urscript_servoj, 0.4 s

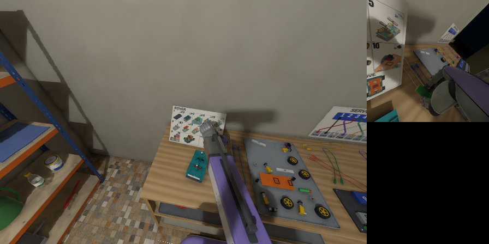R joints -15 87 92 -38 -84 88, 662 47 958, 1 0 -100, 34 -94 1, 12, tips 14 34 121, 23 62 122, 6 61 123, -8 29 64, -17 31 56. Torso joints 691. Base. Camera 46 186 1680, 75 13 -65, 17 -99 0
servoj([-0.2589, 1.5160, 0.092, -0.6558, -1.4604, 1.5422])
rq_move(222)
set_thumb([0.014, 0.034, 0.121])
set_index([0.023, 0.062, 0.122])
set_middle([0.006, 0.061, 0.123])
set_ring([-0.008, 0.029, 0.064])
set_little([-0.017, 0.031, 0.056])
set_torso([0.691])
set_base([0.000, 0.000, 0.0000])

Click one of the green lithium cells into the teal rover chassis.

servoj([-0.4385, 1.4806, 0.107, -0.5677, -1.7920, 2.0396])
rq_move(255)
set_thumb([0.017, 0.061, 0.109])
set_index([0.021, 0.047, 0.118])
set_middle([0.005, 0.047, 0.116])
set_ring([-0.008, 0.029, 0.063])
set_little([-0.016, 0.031, 0.057])
set_base([0.000, 0.000, 0.0002])
